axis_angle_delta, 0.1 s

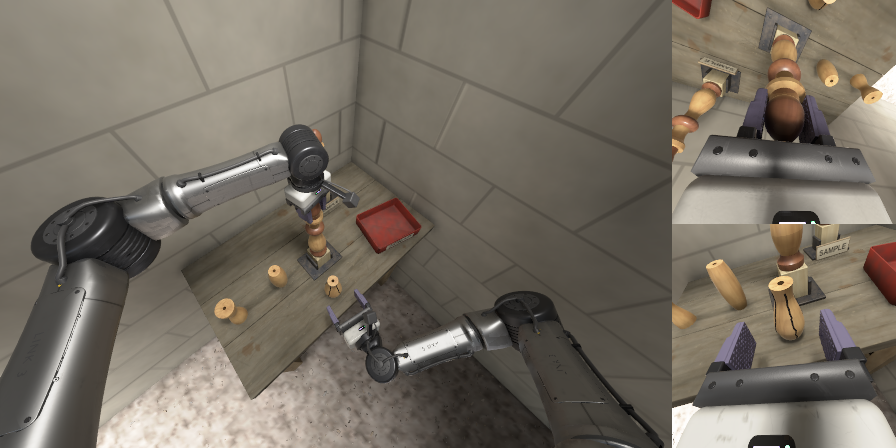R 373 -39 808, 88 44 -17, 45 -89 0, 80. L 553 31 1022, 0 0 -100, -75 66 0, 39. Base. Head -4 58. Camera 229 -5 1467, 53 -4 -85, -7 -100 0

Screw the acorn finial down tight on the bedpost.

right position: 0.0 0.0 0.1; rotation: -0.03 -0.90 -0.44 0.2
left position: -0.1 0.0 0.0; rotation: -0.01 0.00 -1.00 30.0; gripper: 0.1
base: 0.0 0.0 0.0
